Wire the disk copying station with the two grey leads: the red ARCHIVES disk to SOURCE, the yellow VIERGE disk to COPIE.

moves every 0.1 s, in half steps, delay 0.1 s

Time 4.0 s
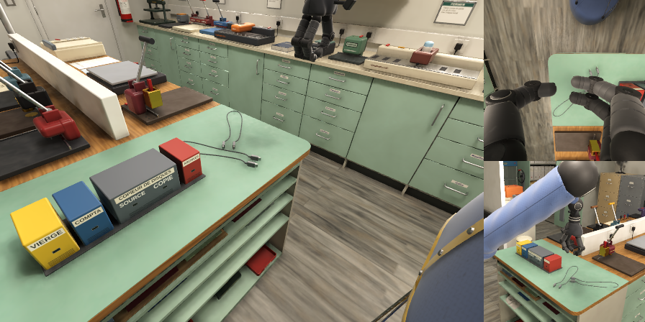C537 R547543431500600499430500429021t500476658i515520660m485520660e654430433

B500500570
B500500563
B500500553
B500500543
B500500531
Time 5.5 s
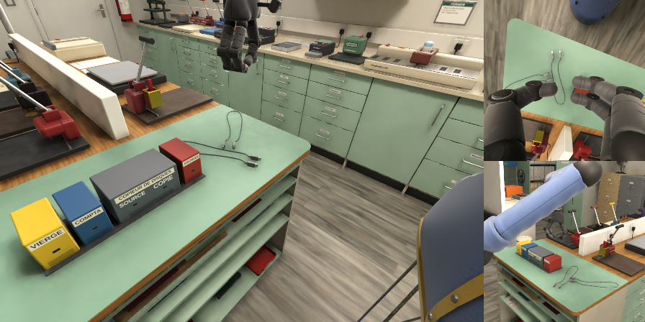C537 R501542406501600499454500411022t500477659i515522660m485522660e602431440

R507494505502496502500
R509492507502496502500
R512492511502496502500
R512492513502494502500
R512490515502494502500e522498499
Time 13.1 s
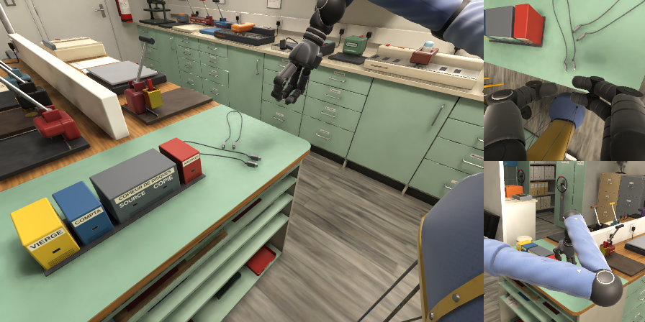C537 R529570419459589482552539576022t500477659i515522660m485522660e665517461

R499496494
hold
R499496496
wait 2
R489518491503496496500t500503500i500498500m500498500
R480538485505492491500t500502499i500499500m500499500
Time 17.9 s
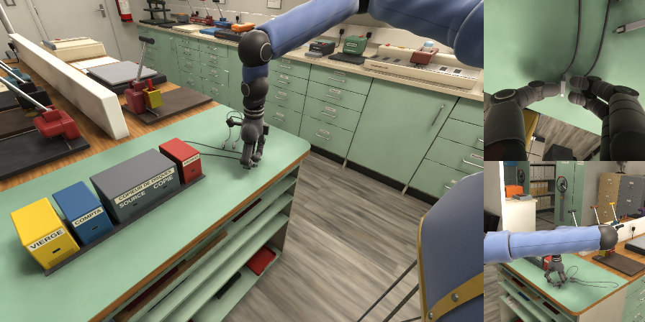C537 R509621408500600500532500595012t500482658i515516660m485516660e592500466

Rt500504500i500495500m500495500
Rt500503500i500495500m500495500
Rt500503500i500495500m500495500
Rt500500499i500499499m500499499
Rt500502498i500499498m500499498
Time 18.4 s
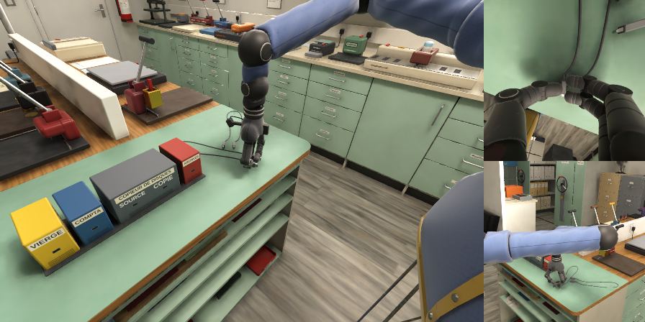C537 R509621408500600500532500595003t500485659i515511661m485511661e592500466

Ri500499498m500499498
Rt500504498i500497499m500497499
hold
Rt500505498i500496499
Rt500506497i500496498
R499496496m500496498
R499490490
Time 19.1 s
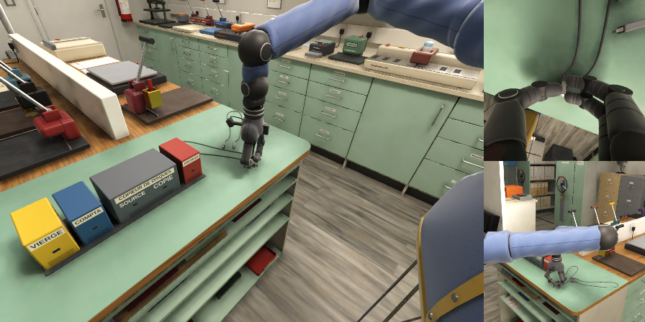C537 R509621408500600500532500595003t500486659i515511660m485511660e592500466

R498484482
R496484468
R494486454
R491494449
R491504451
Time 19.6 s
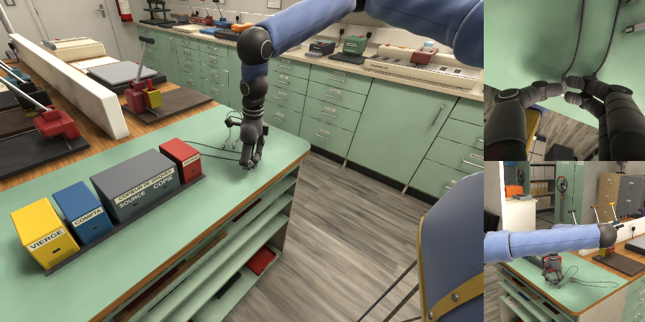C537 R508618402500600500532500595003t500486659i515511660m485511660e587498465

R495512462498498500500e475506493
R499512476t500504498i500497499m500497499
R500506488t500501499i500499499m500499499
Rt500499500i500501500m500501500
Rt500498500i500502500m500502500
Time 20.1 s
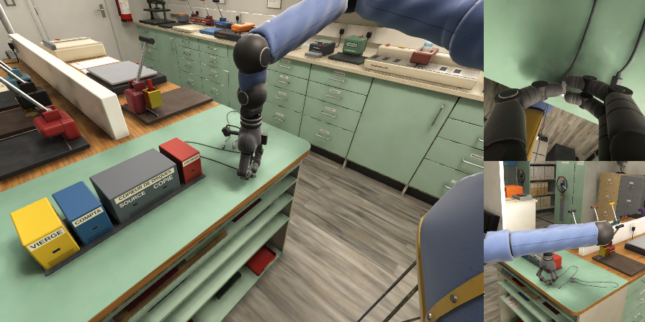C537 R506621394500600500531500595003t500486659i515511660m485511660e580499463

R500498498t500496500i500504500m500504500
Rt500495500i500505500m500505500
Rt500496500i500506500m500506500
hold
hold
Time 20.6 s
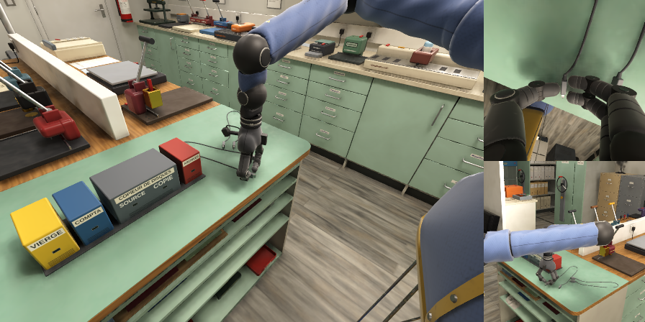C537 R506621394500600499531501595013t500481659i515516660m485516660e580499463

hold
R500496498
R500486498500500502500
R500476500499500506500t500502500i500499500
R500476502496502519500i500498500m500498500
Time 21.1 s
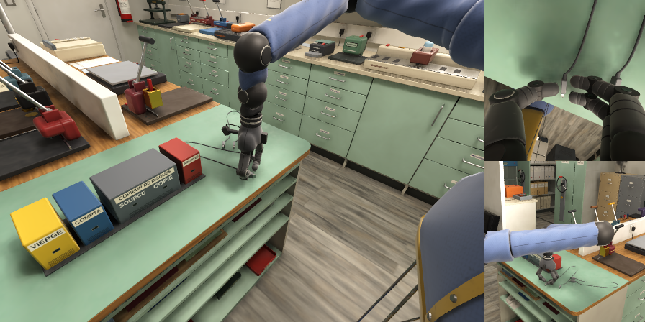C537 R506619394499600499531501595016t500480659i515519660m485519660e581499463

R502482502496502529500
R504486501495502535500
R502488502493502537500
R501488504493504537500
R499490504493506537500
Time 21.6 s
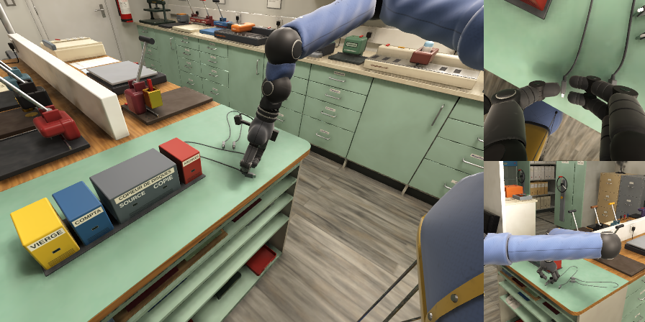C537 R505615395472596495531514594013t500482659i515517660m485517660e604504468

R497492504493506537500
R497490506492506533500
R499492504495504521500
R502496500497502510500
hold
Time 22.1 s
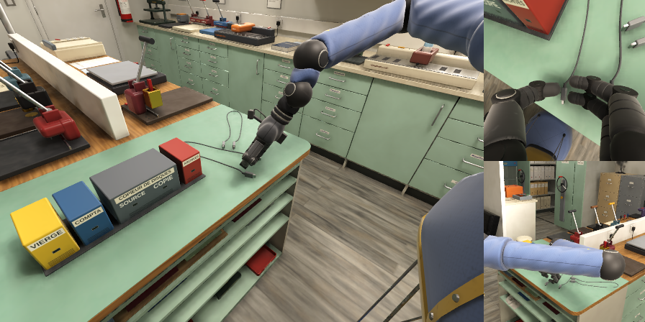C537 R504613396449585492530527591012t500482659i515517660m485517660e630513468

hold
hold
hold
hold
hold
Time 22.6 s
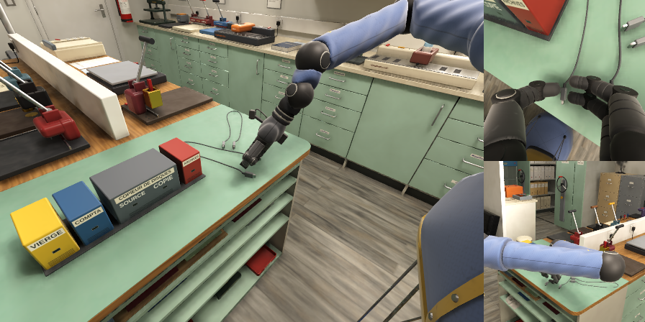C537 R504614396448585492530528591012t500482659i515517660m485517660e633514468

R502498498
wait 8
R502508498500502500500
R502518498500504500500
R502522498500504500500e500504502
R502522498502504500500
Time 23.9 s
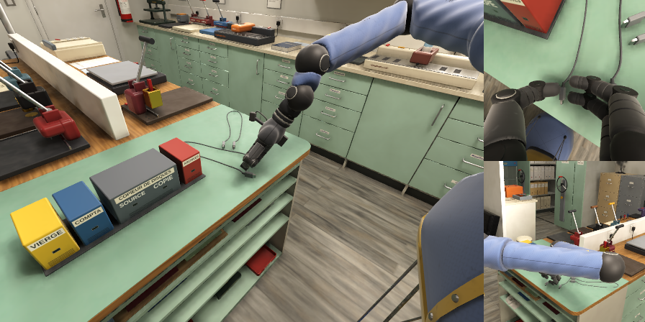C537 R504616397448585492532528591012t500482659i515517660m485517660e633515468

R502516498
R501510496
hold
hold
hold
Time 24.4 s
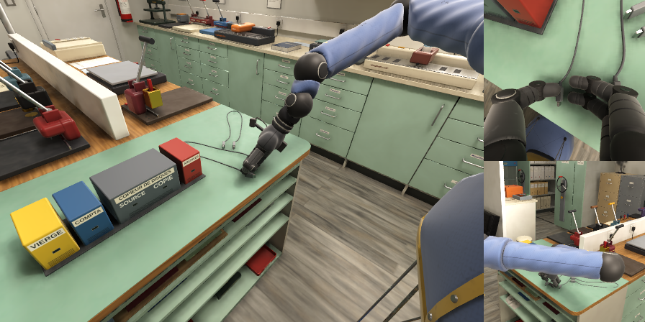C537 R505620397448585494533527590012t500482658i515517660m485517660e631515468

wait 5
R500500498
R500502498
Rt500499501
hold
hold
R499502492
R496502486
R496502482502500498500
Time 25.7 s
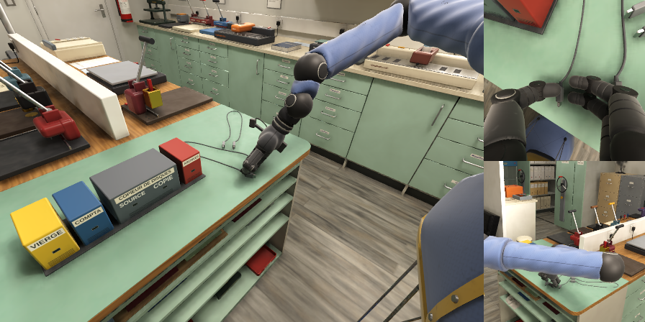C537 R504620396448585494533527590011t500483657i515517660m485517660e631516468

R496504482503500494500
R494506485506498485500t500497503
R494508489509498475500
R493506491510502468500t500500501
R495502493510504466500t500501499
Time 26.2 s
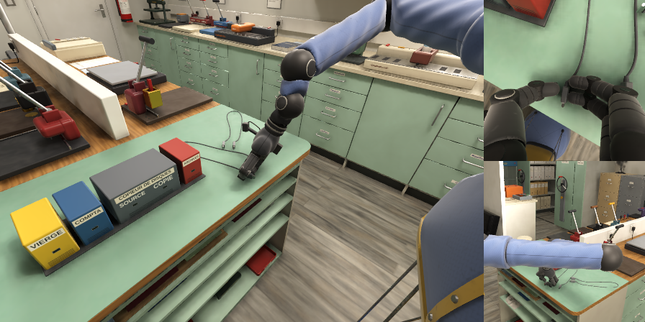C537 R503622393459591497536519591014t500480660i515517660m485516660e615512469

R495502495507508463500t500502499
R496502497505510459500e370458475
R496504497497508462500
R498506498490506471500
R502506500487502480500
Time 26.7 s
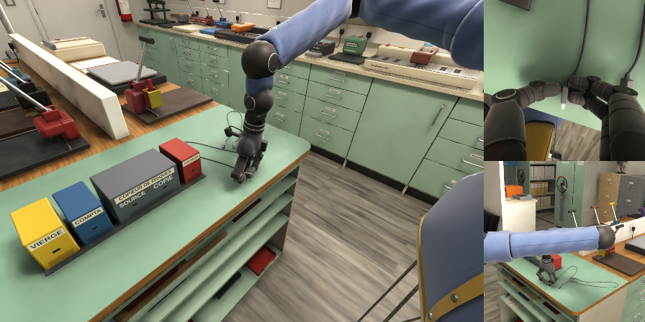C537 R503624393490600499545505589012t500482659i515516660m485516660e585503464

R502506500488500483500t500504499i500496500m500496500
R500506498490500489500t500505500m500495500
Ri500502502
R499506494t500501499i500501501m500499499
Rt500505496i500496500m500495497
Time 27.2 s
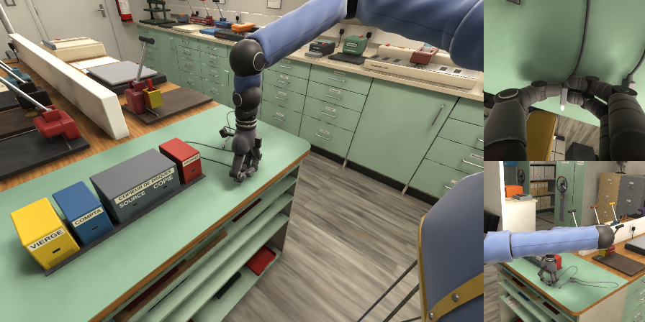C537 R503625393500600492546507588007t500485659i515515658m485514660e582503464

Rt500510493i500492498m500492495
Rt500511493i500491498m500490495
Rt500510495
Rm500491496
R499500494
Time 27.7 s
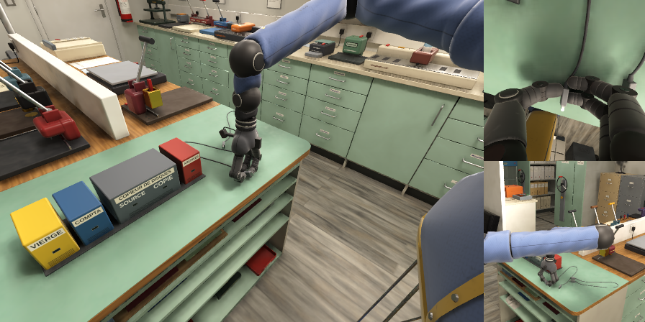C537 R503625393500600492546507588004t500487657i515514657m485513659e582503464

R499496494
R501492496
R501484496i500491498
R501476496503500504500t500510494m500490496
R501470496505500507500i500492497
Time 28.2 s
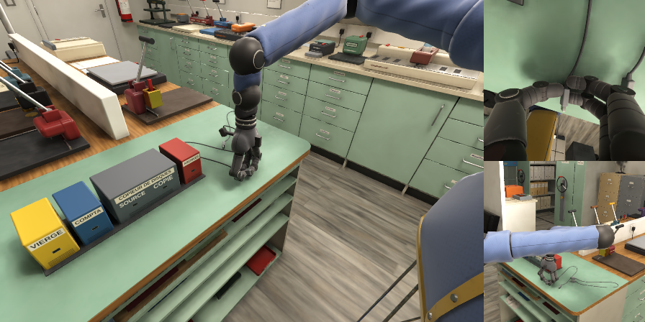C537 R503623393500600492546507588002t500488657i515512659m485513660e582502464

R502468498505500507500
R502472498503500508500i500492496e516486500
R501482496m500489494
hold
hold
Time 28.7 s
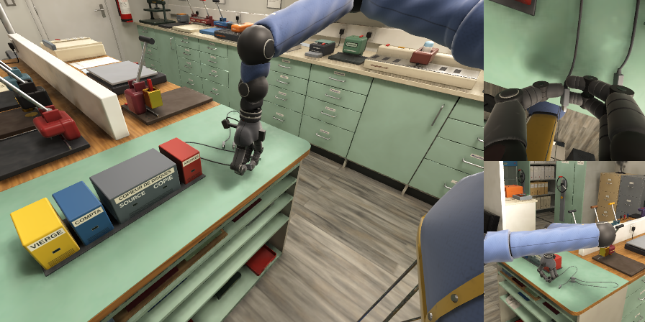C537 R503617393494600495546507589002t500488657i515512659m485513660e585499464

R500498498502500500500
R502498498
hold
hold
hold
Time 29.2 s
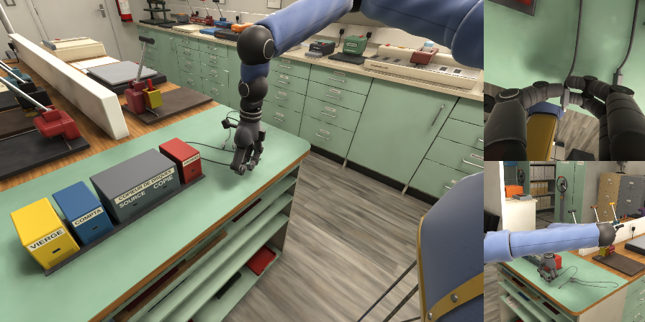C537 R503617393494600496546507589002t500488657i515512659m485512660e585499464

hold
R500504498
R500512498498500498500
R500520498497500494500
R500524498497500492500
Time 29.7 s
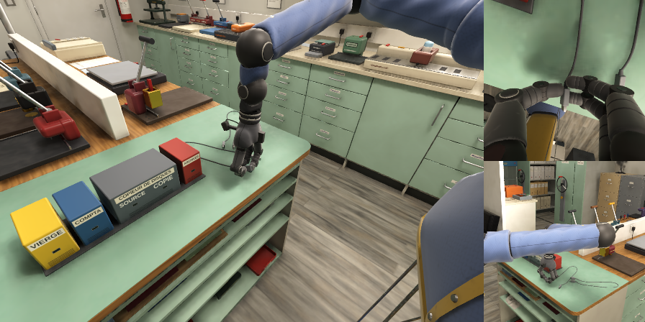C537 R503619393495600495546507589002t500488657i515512659m485512660e585500464

R499524496497500492500
R500520498497500494500
R500510498t500506496i500496497m500494496
Rt500497500i500503500m500501499
R502500498t500491502i500508502m500507500
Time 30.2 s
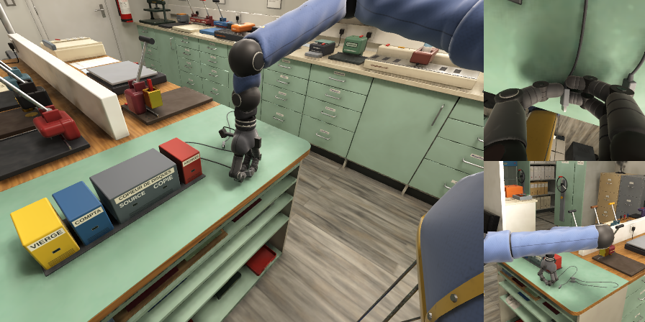C537 R503624393500600492546507588002t500488657i515512658m485513660e581503464

Rt500491502i500509502m500507500
Rt500492502i500510503m500507500
Rt500497500i500509503m500503500
Ri500509504
R502496498t500501499i500509504
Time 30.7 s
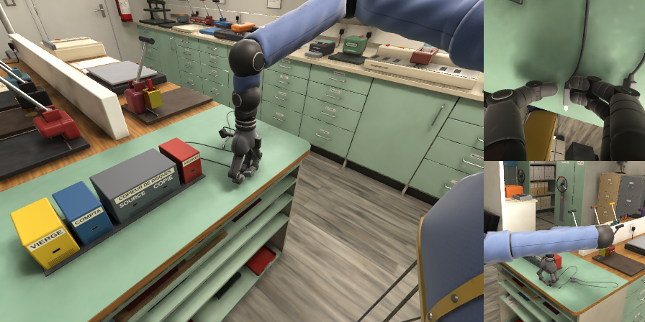C537 R503624392500600493546507589019t500478659i515517658m485521660e581503464

R504486497502502500500t500501500
R505472495504504499500i500507504
R511458490506504501500i500502502e501472496
R514452486510506501500i500497499e491450491
R514456486510506499500i500495498e484444488
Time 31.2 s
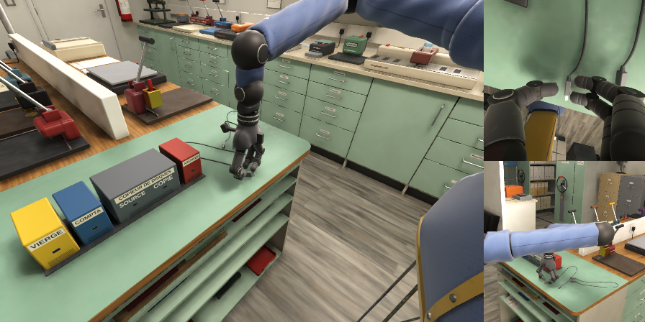C537 R504618392499600496548504587022t500478659i515525662m485521660e581499463

R513466488506504497500e491460491
R509482495e502484498
Re506494501
R500498498500500500500
hold
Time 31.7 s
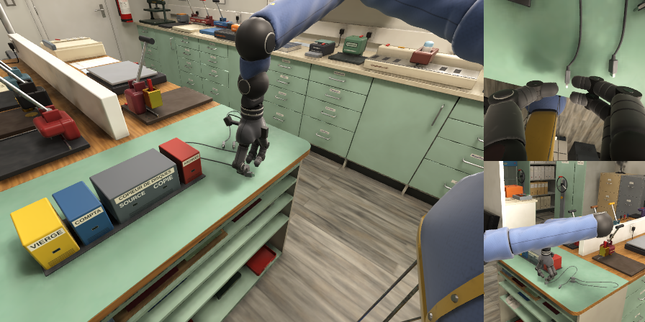C537 R507613391500600500551500586020t500479659i515521660m485521660e579490461

R499496496
R502496498
hold
hold
hold
R498496502500500516500t500502500i500496500m500497500
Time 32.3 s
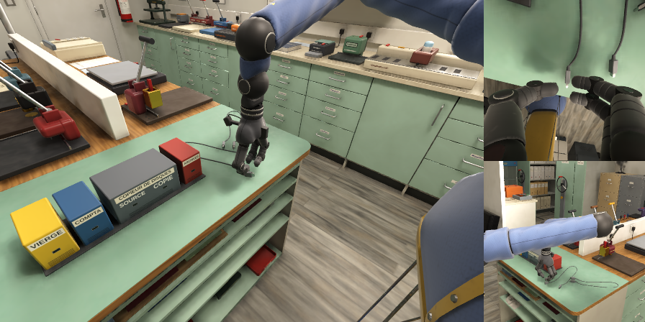C537 R507613391500600500551500586020t500479659i515521660m485521660e579489461

R495494511503502534500t500501499i500498499m500498499
R498494514502504548500t500505497i500496498m500496498e625532530
R496498513501506554500t500500499i500499500m500499500e645548529
R497502510501506552500t500504499i500496499m500496499e651570524
R497510508500508548500t500500502i500499501m500499501e641578515
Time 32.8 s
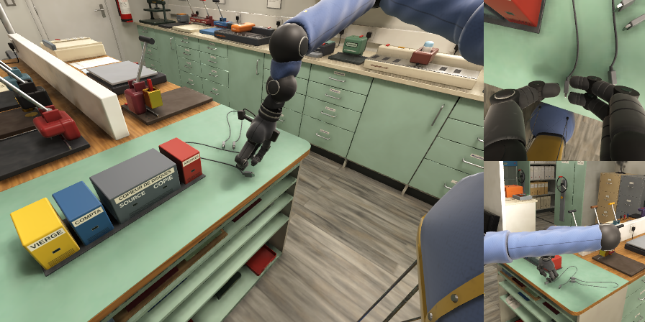C537 R504612394465594501550517585014t500481657i515517659m485518659e601496467

R499512506501506536500t500502500i500498500m500498500
R500504502500504518500t500498501i500501501m500501501
Rt500500501
R499498496
hold
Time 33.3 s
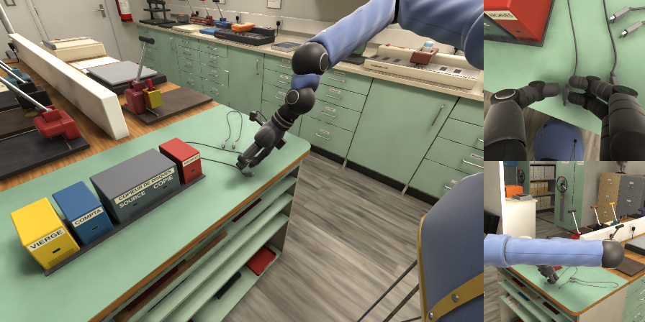C537 R503614395448585503549527583012t500482658i515516660m485516660e619507469

hold
R502496498
hold
hold
hold
R504506499500506500500
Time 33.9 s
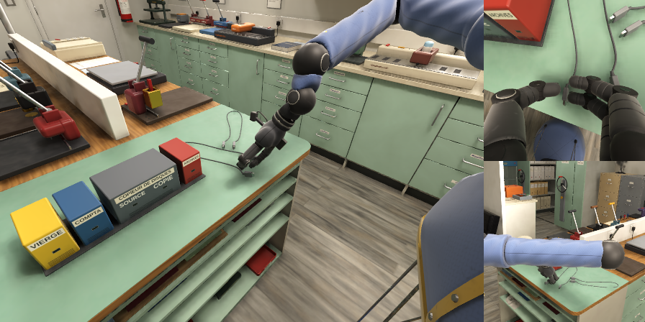C537 R503614395447585503549527583012t500482659i515516660m485517660e621507469

R506514503500510500500
R506520503500512500500
R506522501500512500500
R504518499500510500500
R502510498
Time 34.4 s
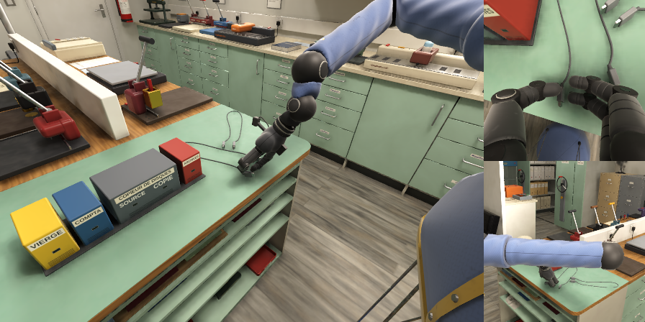C537 R505619397448585507556528578012t500482659i515516660m485517660e618509469

hold
hold
hold
Rt500499500
hold
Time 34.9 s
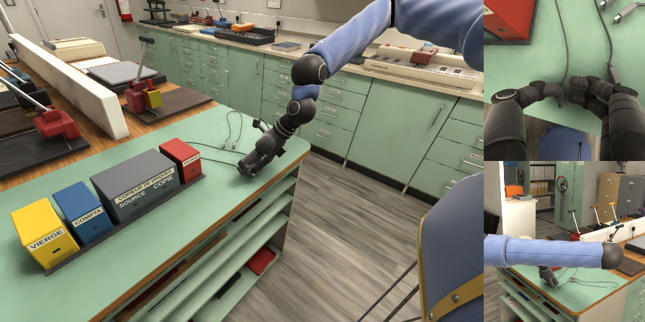C537 R505620397448585508557528577012t500482659i515516660m485517660e617510469

R500500498
R500502498
hold
hold
hold
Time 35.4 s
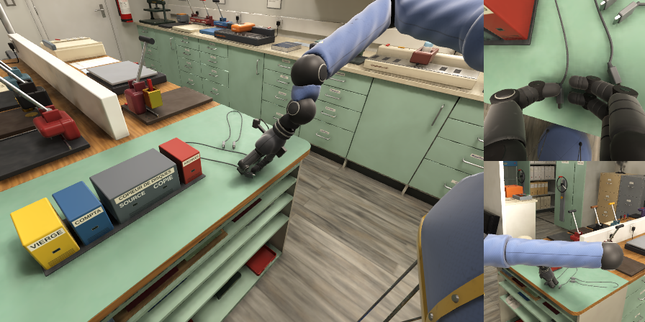C537 R505620397448585508557528577013t500482658i515516660m485517660e617510469

R497502492
R494502489
R492502487502498498500t500499502
R492504487503498494500
R490506489502498484500t500498503
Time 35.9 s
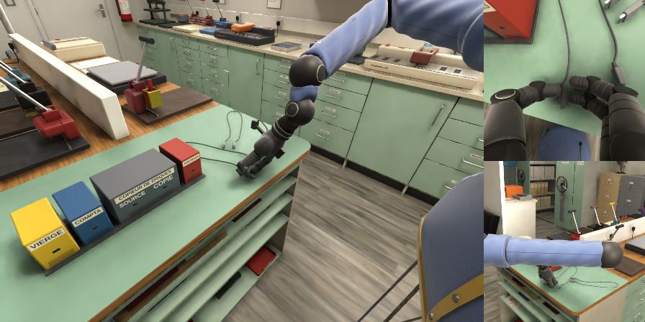C537 R504621395449585508557527578011t500483657i515516660m485517660e614510469

R491508491501498474500t500498504e408458490
R493508493502502467500t500500503e393448484
R493502495501506464500t500501500e386454477
R495502495499508460500m500500501
R496502497493510461500t500501498
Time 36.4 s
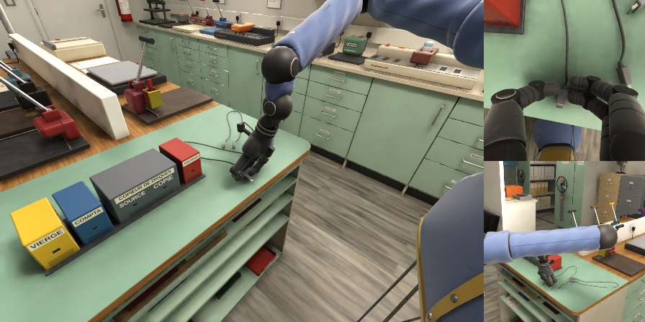C537 R502623394473596508563511577013t500481660i515516660m485517660e590499465

R496502497486508468500
R498504498481506476500
R500506500482502484500t500501499
R500508500485500490500i500496500
R500506498489500493500t500500501i500495500
